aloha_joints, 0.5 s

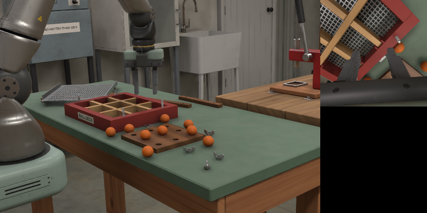R joints 13 22 29 113 -14 48 -21, 485 91 98, 0 1 -100, 70 -71 -1, 44. Torso joints 505. Base. Camera -275 -988 369, 58 78 -24, 79 -61 -5
[0.221, 0.388, 0.502, 1.975, -0.239, 0.836, -0.367, 0.40, 0.505, 0.000, 0.000, 0.000]

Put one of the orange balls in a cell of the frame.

[0.409, 0.439, 0.606, 1.933, -0.323, 0.864, -1.030, 0.40, 0.505, 0.000, 0.000, 0.000]
